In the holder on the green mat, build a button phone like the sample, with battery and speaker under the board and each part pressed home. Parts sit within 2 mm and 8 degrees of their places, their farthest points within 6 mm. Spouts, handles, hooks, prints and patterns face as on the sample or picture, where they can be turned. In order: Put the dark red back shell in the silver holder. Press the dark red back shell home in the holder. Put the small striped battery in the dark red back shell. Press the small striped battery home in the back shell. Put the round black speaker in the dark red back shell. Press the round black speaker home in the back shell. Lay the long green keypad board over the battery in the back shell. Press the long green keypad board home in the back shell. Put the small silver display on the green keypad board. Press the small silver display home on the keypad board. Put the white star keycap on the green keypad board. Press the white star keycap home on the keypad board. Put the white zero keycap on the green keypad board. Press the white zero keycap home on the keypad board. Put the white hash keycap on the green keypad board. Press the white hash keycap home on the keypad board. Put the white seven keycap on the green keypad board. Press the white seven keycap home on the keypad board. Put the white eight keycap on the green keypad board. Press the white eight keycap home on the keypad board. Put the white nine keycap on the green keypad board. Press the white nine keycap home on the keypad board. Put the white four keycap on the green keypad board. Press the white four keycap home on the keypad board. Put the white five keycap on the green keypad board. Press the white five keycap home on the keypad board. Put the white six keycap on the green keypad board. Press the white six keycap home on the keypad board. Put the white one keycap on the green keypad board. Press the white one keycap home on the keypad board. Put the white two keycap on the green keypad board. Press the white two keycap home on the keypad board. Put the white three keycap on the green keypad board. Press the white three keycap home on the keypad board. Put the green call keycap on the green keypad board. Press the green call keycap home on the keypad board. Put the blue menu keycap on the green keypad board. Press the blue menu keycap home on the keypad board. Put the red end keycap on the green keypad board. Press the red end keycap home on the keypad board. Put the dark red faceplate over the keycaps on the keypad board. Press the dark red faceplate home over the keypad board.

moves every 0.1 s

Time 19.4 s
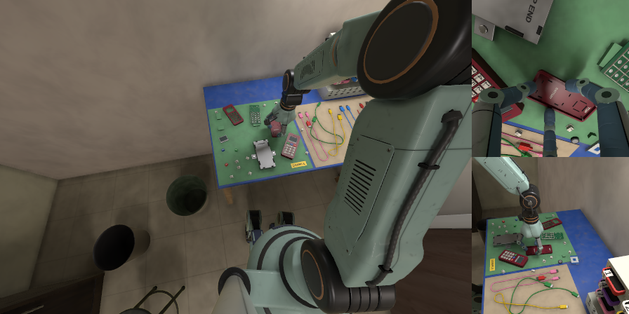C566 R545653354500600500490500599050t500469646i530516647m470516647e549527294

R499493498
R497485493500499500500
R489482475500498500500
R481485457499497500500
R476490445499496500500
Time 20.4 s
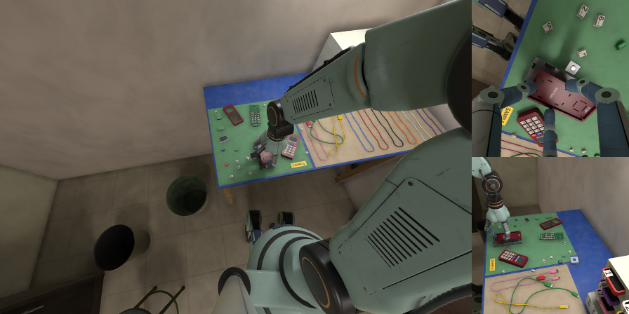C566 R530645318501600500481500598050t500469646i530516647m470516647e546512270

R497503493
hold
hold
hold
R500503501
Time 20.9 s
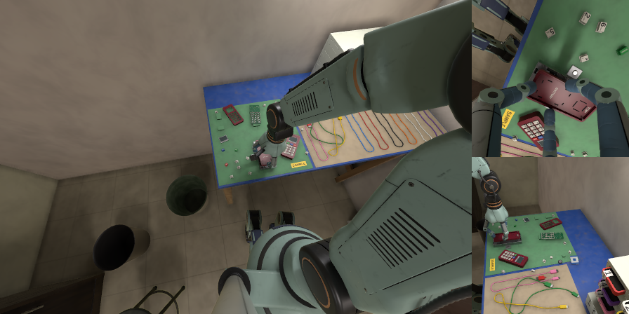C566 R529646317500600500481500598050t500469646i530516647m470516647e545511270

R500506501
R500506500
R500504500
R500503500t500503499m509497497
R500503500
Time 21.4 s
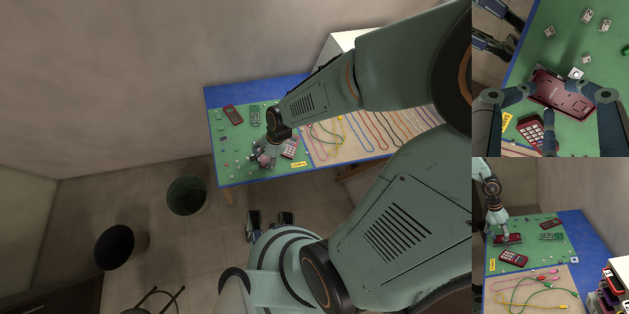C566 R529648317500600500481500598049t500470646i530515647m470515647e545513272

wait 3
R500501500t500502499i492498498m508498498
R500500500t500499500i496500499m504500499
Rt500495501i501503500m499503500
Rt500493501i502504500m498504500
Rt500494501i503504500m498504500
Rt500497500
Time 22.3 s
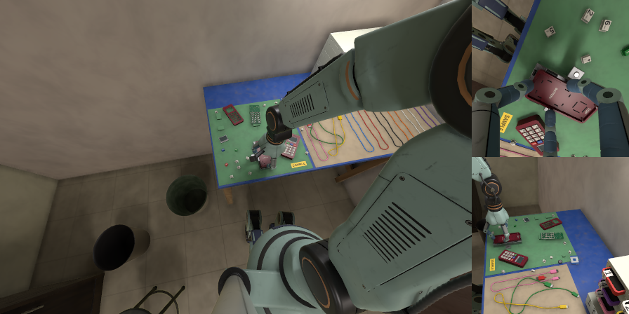C566 R529648317500600500481500598056t500464647i531518647m469518646e545513272

hold
hold
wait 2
R500499500
R500496500
R500495500
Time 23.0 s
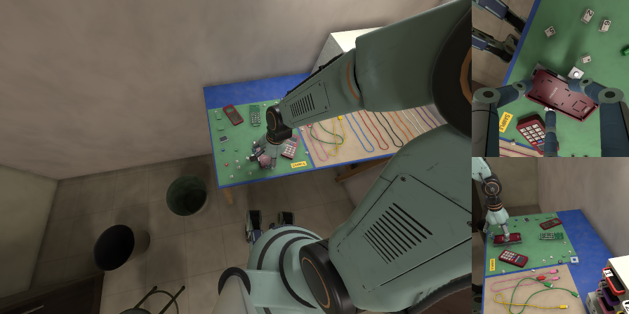C566 R529648317500600500481500598059t500463647i533519647m468519646e545512271

hold
hold
hold
R499497502t500512500i490494500m510494500
R499494505
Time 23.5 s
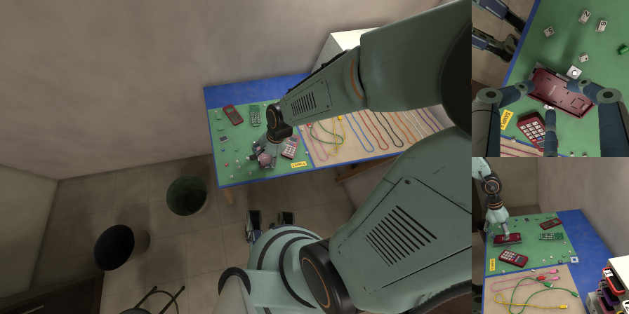C566 R529646317500600499481500598048t500469647i528516647m472517647e545512270

R499496506t500512500i489494500m510494500
R499499506t500510500i489494500m510494500
R499500506t500506498i493496497m507496497
R499500506t500504500i496498500m503498500
R499500506t500505498i493496497m506496497
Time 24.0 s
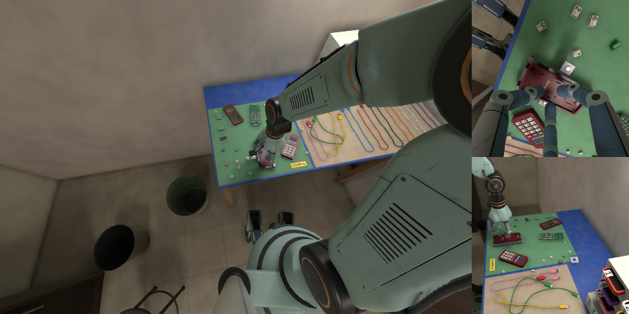C566 R528645321500600499481500598023t500481646i517510646m483510646e545512272

R499500506t500512495i484491492m515491493
R499500505t500501500i498499500m501499500
R499501505t500505499i494496498m506497498
R499506503t500494504i508504505m493504505
R499511501
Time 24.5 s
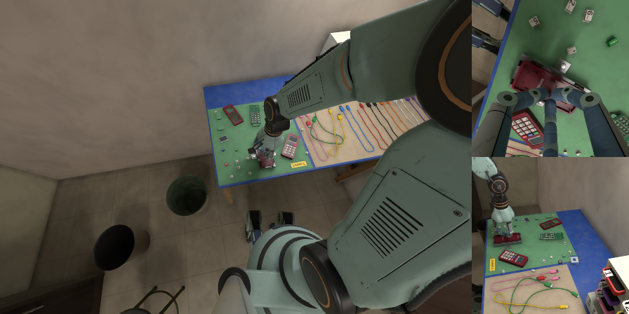C566 R528647323500600499481500598011t500486646i511506645m489507645e544514274

R500511500t500495502i507504503
R500509500
R500509500
R500512499m497502502
R499514499
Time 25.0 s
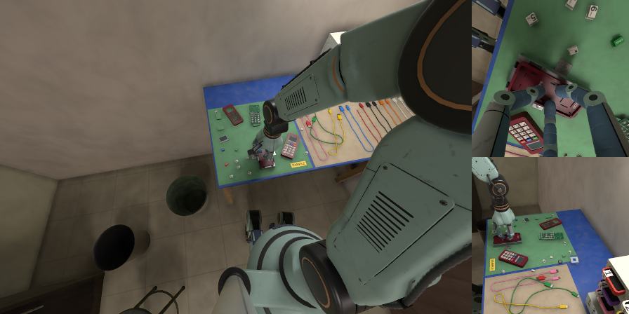C566 R527650324500600500481500598017t500483646i515509646m487507644e543515277

R499515499m496503504
Rt500501500i498499500m499501502
Rt500505499i494496498m503499500
R500515499t500508497i490494495m507496498
Ri490494495m508496497
R500513500
R501503499i493495498
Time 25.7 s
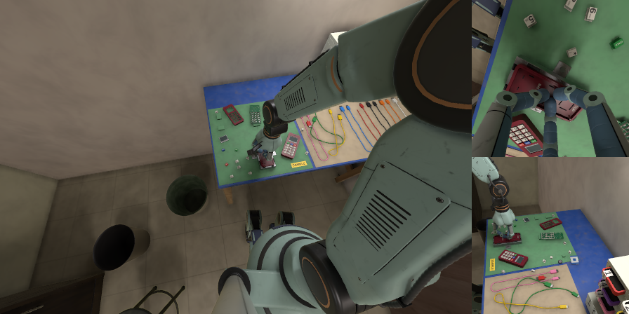C566 R527650323500600500481500598004t500490642i511507643m494504641e544515278

R502494499t500500501i494496499m500500501
R502489499t500498501i496497499m498501502
R502486499t500492503i505503502m491505505
R500488500t500493503
R500493500i506504503
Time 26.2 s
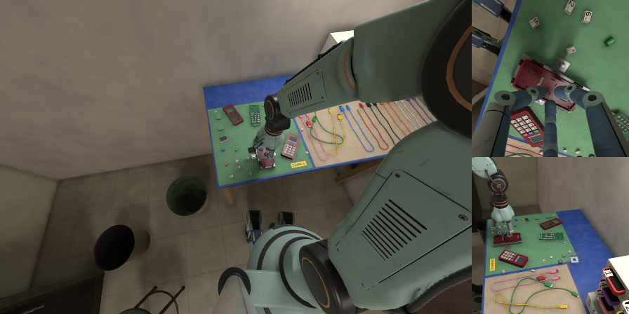C566 R527645323500600500481500598017t500483646i514508646m486508646e545513273

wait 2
R500500500
Rt500494502i505502502m495503502
Rt500477506i520511506m480512506
Rt500458506i539523505m461522505
Rt500450499i545526498m455526499
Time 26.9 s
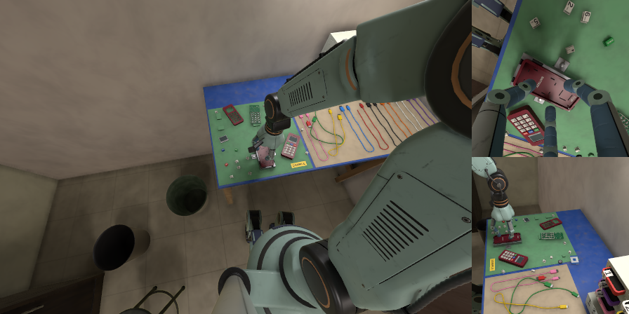C566 R528645323500600500481500598064t500459653i534520653m466520652e545513272

Rt500460494i537521494m463521494
Rt500477494i521512494
Rt500490497
hold
hold
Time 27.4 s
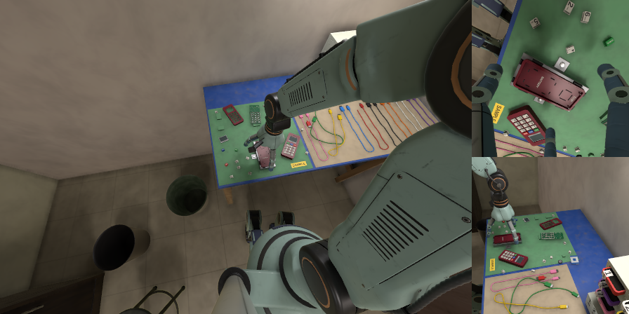C566 R528645323500600500481500598142t500418647i570541647m429541647e545513272

R500498500t500502500i499499500m502499500
R500496501t500514500i490494500m511494500
R502494505500497500500t500513500
R505494510500494500500t500510499i491495499m509495499
R508497516501492500500t500506499i491495499m509494499
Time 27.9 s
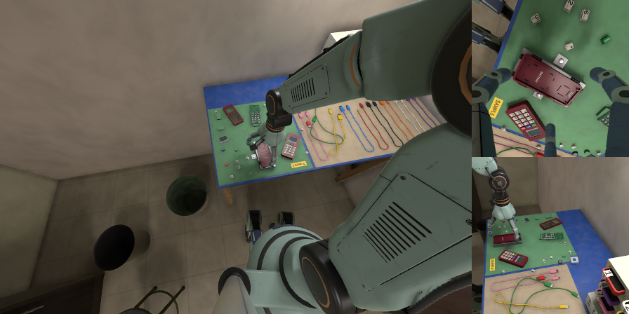C566 R529642325500600500477500597121t500431647i560534647m441534647e545513272

R510500521501489500500t500505500i491495500m510494500
R511502525500487500500t500505500i490494500m511494500
R513503528500485500500t500506500i489494500m511494500
R513504528501485501500t500508500i490494500m511494500
R513504529501484501500t500508500i490494499m511494497
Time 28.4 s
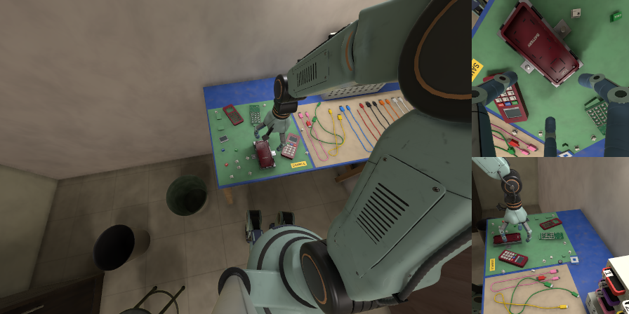C566 R534643337499600500456500590094t500440646i546527647m455526646e546517280

R513504529501484500500t500509500i490494495m511494493
R514504529501485500500t500509500i489494491m512493488
R514504529501485500500t500509500i488493487m510494489
R514505529501484500500t500512494i496498494m503498494
R513505530501484500500t500512491i497498495m502499498
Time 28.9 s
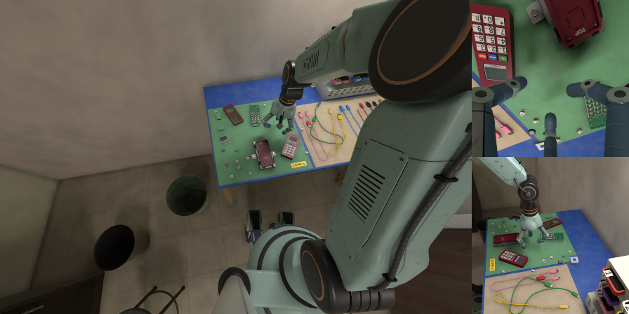C566 R542646355498600500429498570056t500456645i528516635m473516633e549524291

R513504529501485501500t500512488i498499498
R513504529501485501500t500509495i497498498m503498498
R514504529501484500500t500507501i490494495m510494495
R513504529501484500500t500498503i499500500m500499500
R513504529501485500500t500500496m497501502
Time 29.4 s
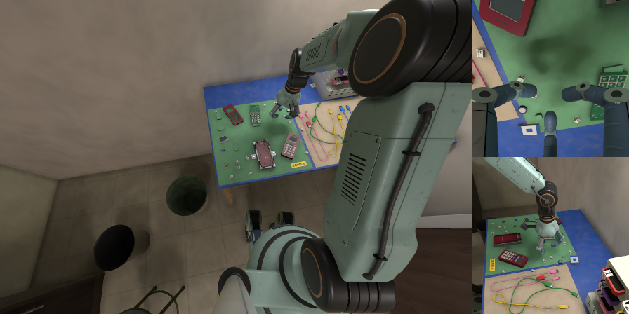C566 R549648371497600500411497546038t500470638i522513631m479512630e552533301

R514504530500485501500t500499496m495503502
R513504529500485501500t500501496
R514505529501484500500
R513504528501485500500i501500500
R512504526501486501500
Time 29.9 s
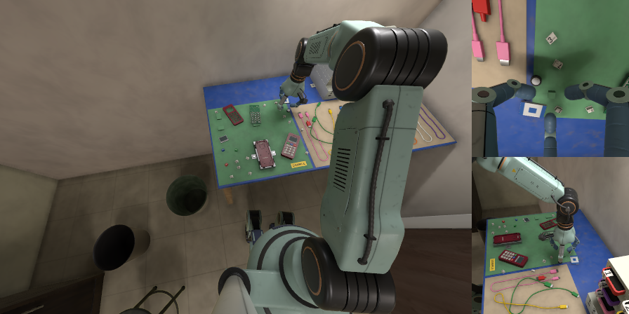C566 R557650387496600499402496519044t500469633i526515633m474515632e555547311

R511504524501487501500
R509504520501489500500
R508504517500491500500
R506504514500493500500
R504505510501495500500
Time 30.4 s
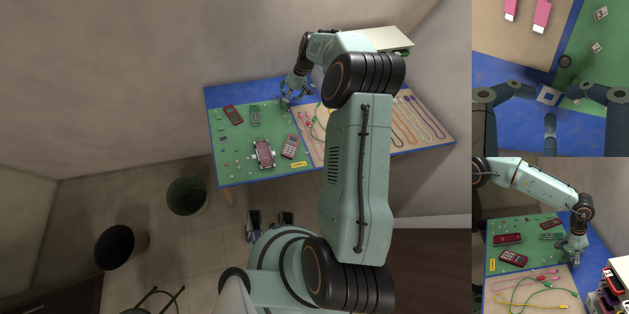C566 R561652397495600498400495499045t500470633i526515633m474515632e558559318

R502505505
R501503502500499500500
R501502501
hold
R500500500
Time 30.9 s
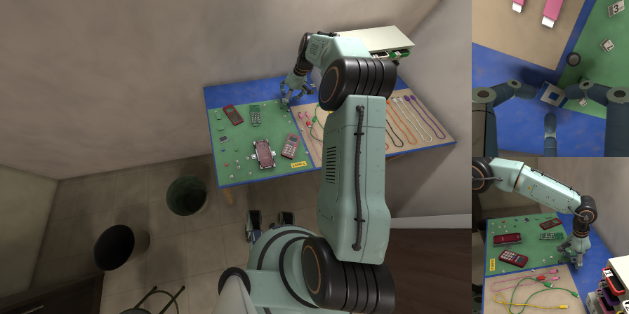C566 R562654399495600498400495496045t500470633i526515633m474515632e558562319

hold
R500501500
R499505500501500499500
R499509501502499499500
R499508501
R500506500
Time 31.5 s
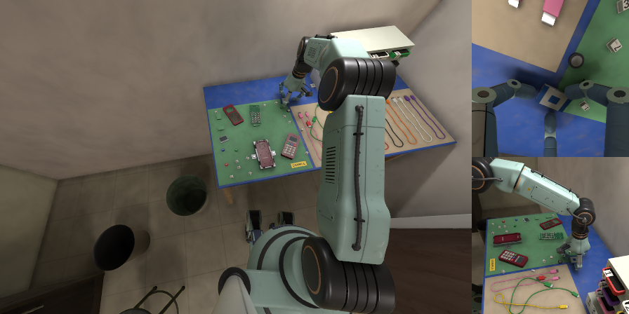C566 R562657399496600499400496495045t500470633i526515633m474515632e558562319

R500504500
hold
R500500500
hold
Rt500504500i495497500m505497500
Rt500510500i489494500m510494500
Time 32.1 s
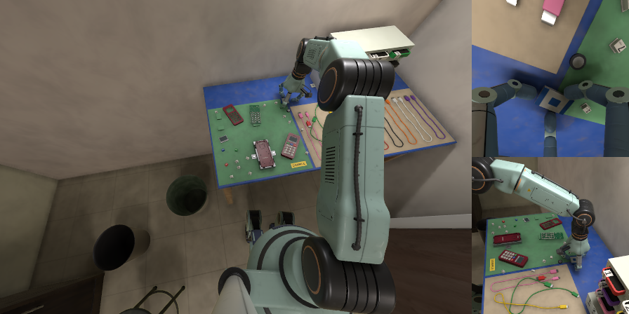C566 R562658399496600500400496495040t500472633i524514633m476514633e558563319

Rt500513500i489494500m510494500
Rt500501499i499500499m501500499
Rt500500497i496498495m504498495
Rt500501496i493496493m508497493
Rt500503498i493497495m507497496
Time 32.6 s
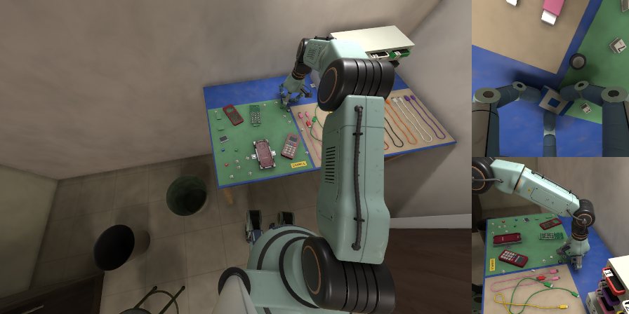C566 R562658399496600500400496495033t500476631i522511632m477511632e558562319

hold
hold
R499494496500502500500i493498497
R496489490500505500500
R490489475500512500500
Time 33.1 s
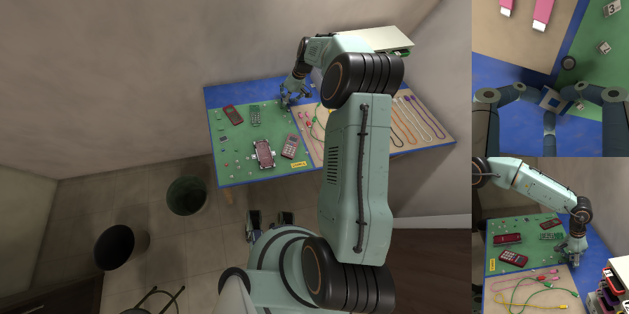C566 R561655396496600500400496501033t500477631i522511632m477512632e557559317

R484492461500519500500
R479493450499525500500
R478495445499527500500
R478496444499528500500
R477496444499528500500
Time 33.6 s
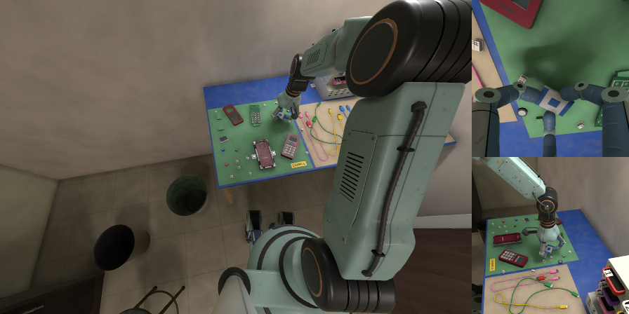C566 R551652371496600502410496543033t500477631i522511632m477512632e552534302

R477496444499527500500i493499497
R478497443499527500500
R477497443499528500500
R477496443499528501500
R478496445499527501500
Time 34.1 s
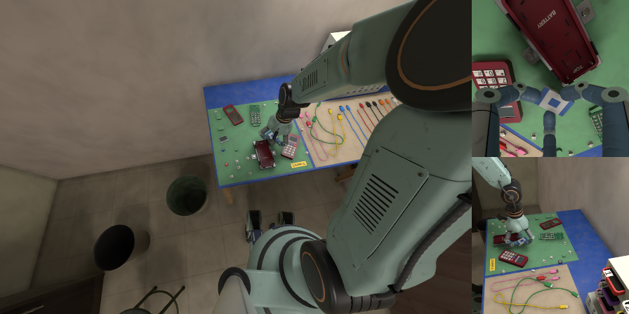C566 R537650337498600504448495585033t500477631i522511632m477512632e547519284

R478497446499527500500
R481498454499523500500
R485500463499518501500
R490503476498512501500
R495504488499507500500
